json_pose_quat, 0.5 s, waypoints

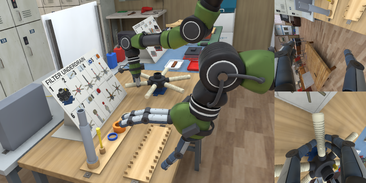R 548 -457 67, 7 -41 -91, 33 -85 41, 18, tips 0 -17 144, 12 19 147, -12 18 147. L 358 224 245, 83 1 -56, -56 0 -83, 126, tips 0 75 145, 12 -74 147, -12 -74 147. Base. Camera 258 629 590, 24 -86 -45, -97 -22 -10
{"right": {"position": [0.548, -0.457, 0.067], "rotation": [0.212, 0.962, 0.169, 0.000], "gripper": 0.018, "thumb": [0.000, -0.017, 0.144], "index": [0.012, 0.019, 0.147], "middle": [-0.012, 0.018, 0.147]}, "left": {"position": [0.358, 0.224, 0.245], "rotation": [0.333, -0.626, 0.623, -0.329], "gripper": 0.126, "thumb": [0.000, 0.075, 0.145], "index": [0.012, -0.074, 0.147], "middle": [-0.012, -0.074, 0.147]}, "base": [0.000, 0.000, 0.000]}

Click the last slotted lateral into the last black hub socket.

{"right": {"position": [0.554, -0.454, 0.067], "rotation": [0.212, 0.963, 0.166, -0.007], "gripper": 0.003, "thumb": [0.000, 0.005, 0.134], "index": [0.012, -0.001, 0.140], "middle": [-0.012, -0.002, 0.139]}, "left": {"position": [0.355, 0.224, 0.246], "rotation": [0.334, -0.626, 0.623, -0.330]}, "base": [-0.001, 0.000, -0.003]}
